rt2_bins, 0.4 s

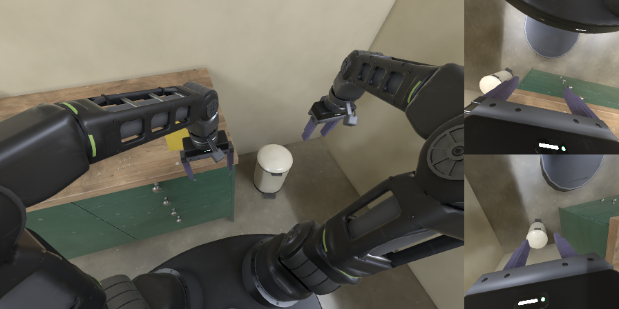R 397 -409 1001, 12 0 -99, 0 100 0, 60. L 360 -37 984, -2 0 -100, 1 100 0, 110. Camera 41 -20 1509, 56 -15 -82, -26 -97 0

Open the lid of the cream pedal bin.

0 161 110 63 127 98 126 249 105 132 122 128 128 128 0
